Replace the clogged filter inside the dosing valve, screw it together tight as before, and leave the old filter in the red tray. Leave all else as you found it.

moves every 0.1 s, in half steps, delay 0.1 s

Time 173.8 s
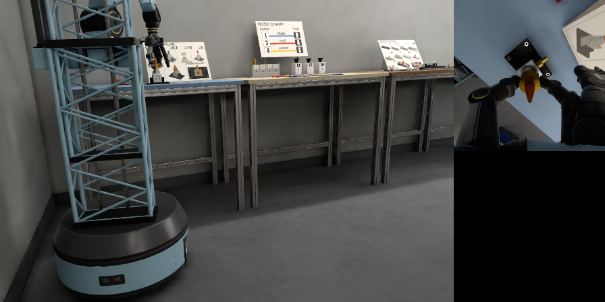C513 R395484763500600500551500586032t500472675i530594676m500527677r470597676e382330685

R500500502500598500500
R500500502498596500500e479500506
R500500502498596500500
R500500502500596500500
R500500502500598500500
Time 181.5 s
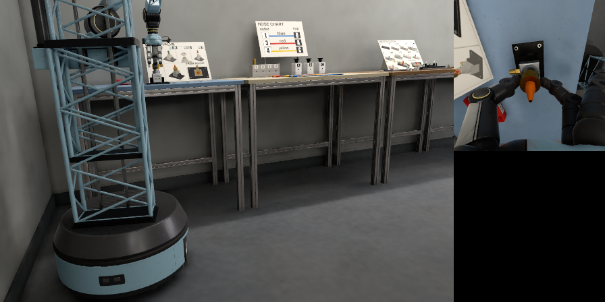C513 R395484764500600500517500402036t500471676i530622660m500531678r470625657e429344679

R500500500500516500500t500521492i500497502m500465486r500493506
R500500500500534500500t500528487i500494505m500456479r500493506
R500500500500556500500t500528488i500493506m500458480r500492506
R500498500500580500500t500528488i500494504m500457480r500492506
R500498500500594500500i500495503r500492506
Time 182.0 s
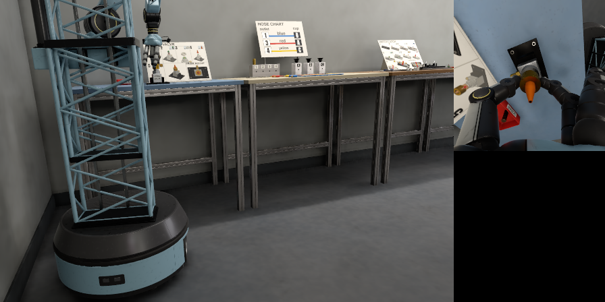C513 R395484764500600500477500403032t500473675i530612667m500528677r470614665e423341680

R500498498500600500500i500496503r500492505
R500498498500602500500i500493504r500492505
R500498500500602500500r500492505
R498498500500600500500i500497502r500492505
R498498500500600500500i500496502r500493504
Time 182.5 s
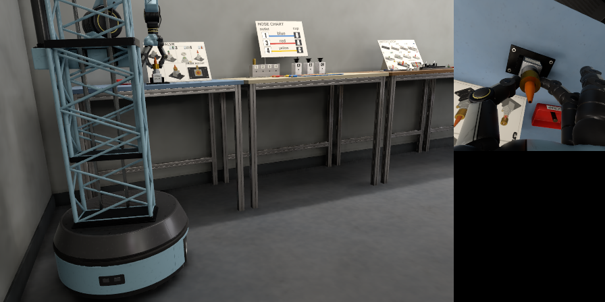C513 R395484764500600500413500451031t500473675i530604672m500528677r470604672e412336681

R498498500500602500500r500496502
R496498501500602500500i500498501
R496498501500600500500i500498501r500499500e465490506
R496498501500600500500
R498498500500600500500m500458480r500498501
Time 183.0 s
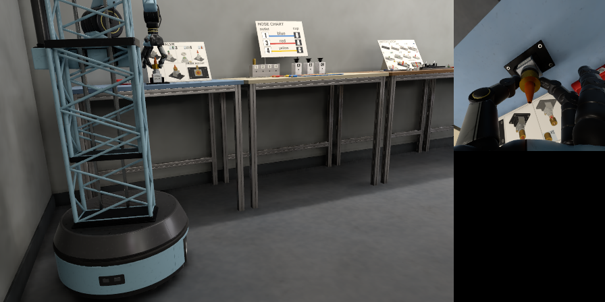C513 R395484763500600500412500548031t500473675i530601674m500527677r470598675e399332683

R498498502500598500500i500498501r500497501
R498498502498596500500
R498498502498596500500
R498498502500598500500
R498498502500598500500
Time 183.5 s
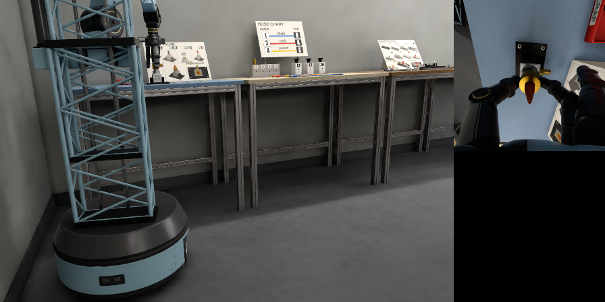C513 R395484763500600500473500596031t500472675i530599675m500527677r470595676e391331684

R498498502500596500500
R498498502500596500500
R498498502500596500500
R500498502500596500500e477500506
R500498502498598500500
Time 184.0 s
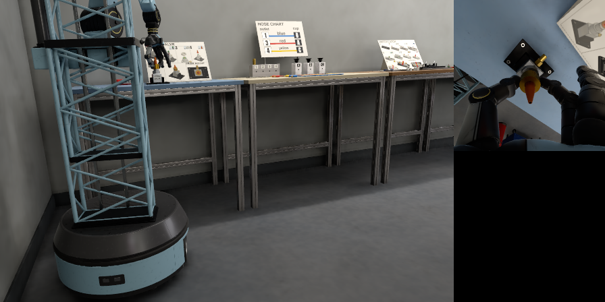C513 R395484763500600500557500582031t500473675i530599675m500527677r470595676e383330686

R500498502498598500500
R500498502500596500500
R500498502500596500500
R500498502500596500500
R500500502498598500500
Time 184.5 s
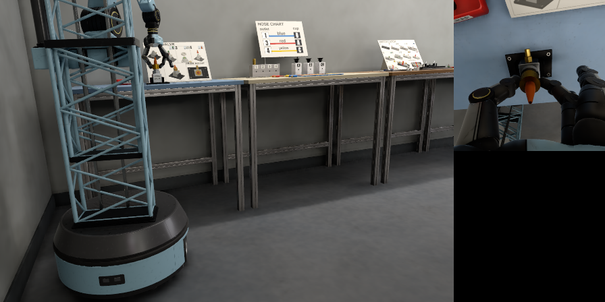C513 R395484764500600500600500508031t500473675i530599675m500527677r470595676e376330687

R500498502498598500500
R500498502500596500500
R502500502500596500500e476504504
R502500502500598500500
R502498502500598500500
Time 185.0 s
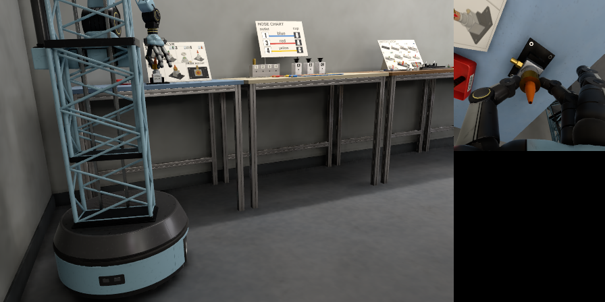C513 R395484764500600500570500428031t500473675i530599675m500527677r470595676e368331689

R500500502500596500500
R500500502500594500500
R502498500500584500500
R500500500500568500500
R500500500500538500500
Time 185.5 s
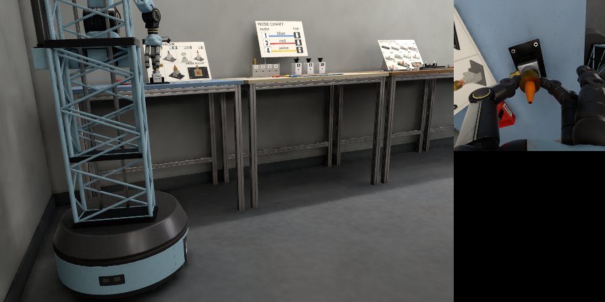C513 R395484764500600500490500401031t500473675i530599675m500528677r470595676e359332691

R500498500500514500500
hold
hold
Rt500520493i500499500m500469488
R498500500500498500500t500506498i500499500m500490497
Rt500499500i500501500m500500501
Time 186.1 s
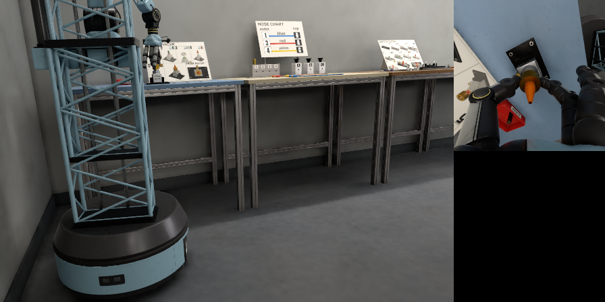C513 R395484764500600500484500401032t500472675i530598675m500528678r470595676e358332692

R500500500500498500500i500501500m500501500
R500500500500496500500t500499500
R500500500500490500500t500499500
R500500500500474500500t500497500m500502500
R502500500502454500500t500495500m500503500
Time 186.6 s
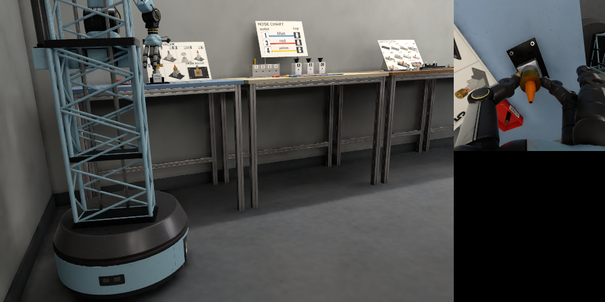C513 R395484764500600500489500401037t500470675i530599675m500531678r470595676e358332692

R502500500502430500500
R500500498500412500500t500498500e539492491
R498498500500402500500t500499500i500509494r500511494
R500498500500400502500t500499500i500517489r500519489
R500500498500402502500t500498500i500519487r500520488
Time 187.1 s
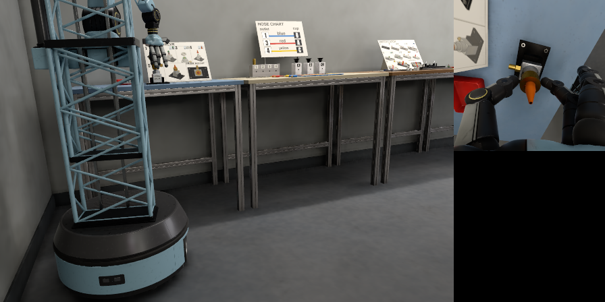C513 R395484764500600500558500418044t500466675i530603673m500533678r470600674e366331690

R500500500500402500500i500516489r500518488
R500500500502402500500i500510492r500511492
R500500498502402500500i500506495r500508493
R500500498500402500500i500504497r500505496
R500498500500400500500
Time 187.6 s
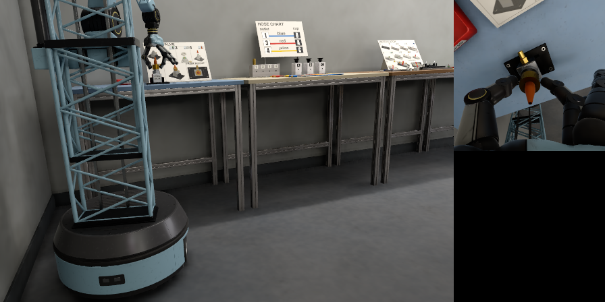C513 R395485764500600500600500503046t500464675i530624658m500533678r470623658e375330688

R500498500500400500500
R502500498500402500500
R500500500500402500500i500502498
R500500500500402500500
R500498500500402502500
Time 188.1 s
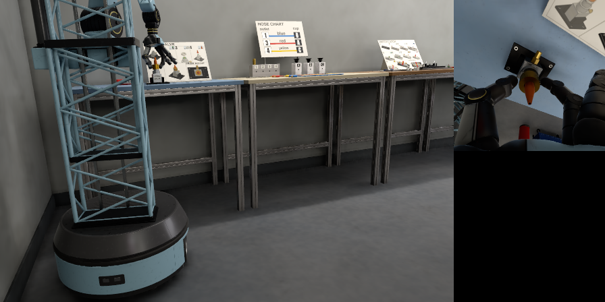C513 R395484764501600500560499580046t500464675i530623659m500533678r470625657e382330686

R502500498500402502500e539502491
R502500500500402500500
R502500500500402500500
R498500500500402500500
R500500500500402500500
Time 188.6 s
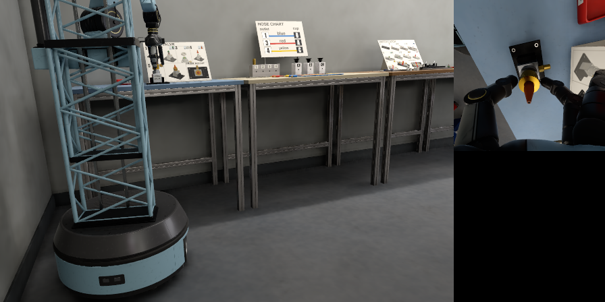C513 R395484764500600500475500597046t500464675i530623659m500533678r470625657e390331684

R502500500500402500500
R500500500502402500500
R500500500502402500500
R500500500500400500500e543510493
R502500502500400500500
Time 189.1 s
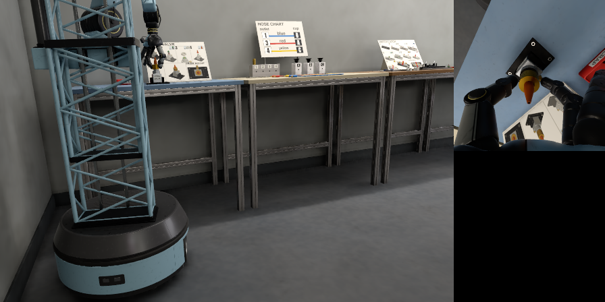C513 R395484764500600501413500548046t500464675i530623659m500533678r470625657e397332683

R502500502500402500500
R500500500500402500500
R498500500500402500500
R500500500500400500500
R500500500500398500500
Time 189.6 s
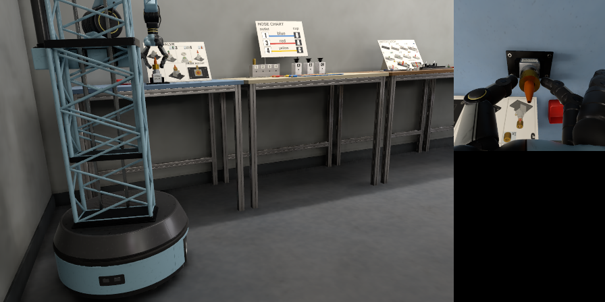C513 R395484764500600500408500461046t500464675i530623659m500533678r470625657e408335682

R500500500500396500500
R500502500500398500500e560524494
R500500500502398500500
R500500500502398502500
R498500500500408500500
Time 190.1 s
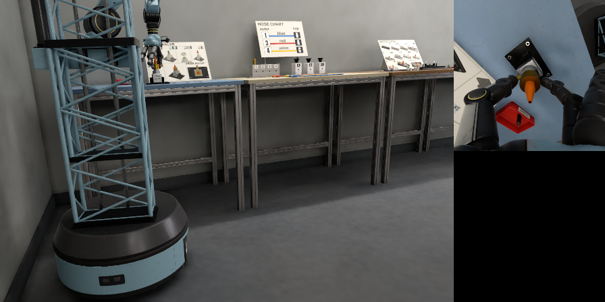C513 R395484764500600500477501403046t500464675i530623659m500533678r470625657e422340680

R498502500500422500500e554532497
R498500500500452500500
R502500500500482500500
R500500500500498500500
hold
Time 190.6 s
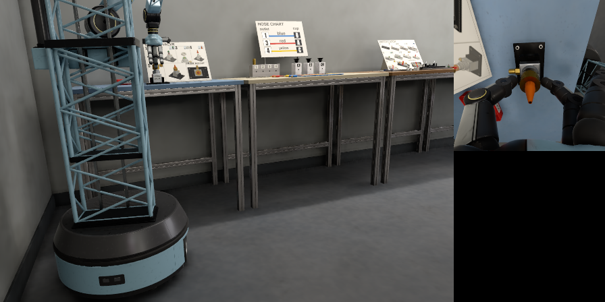C513 R395485764500600500524500403046t500464675i530623659m500533678r470625657e432346679

Ri500502498m500499500
Rt500504500m500496500
R498500500m500495500
Rt500504500m500495500
R500500500500502500500t500504500m500499500
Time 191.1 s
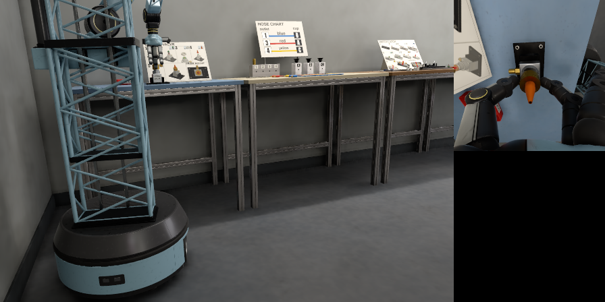C513 R395485764500600500524500403040t500467675i530622659m500530678r470625657e432346679

Rt500504501m500501500
R500500500500502500500t500504501m500501500
R500500500500506500500t500501500m500496499
R500500500500512500500t500512496i500499500m500478493r500497502
R500500500500530500500t500523491i500496503m500463485r500494505e490494500
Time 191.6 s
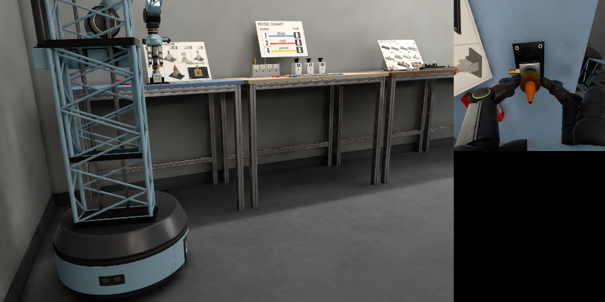C513 R395485764500600500519500402035t500471676i530621660m500529678r470624658e431346679

R500500500500550500500t500528488i500493506m500457480r500492507
R500498500500572500500i500494505r500492506
R500498500500590500500t500528488i500495503m500457480r500492506
R500498500500600500500i500496503r500492506
R498498500500602500500i500497502r500492505
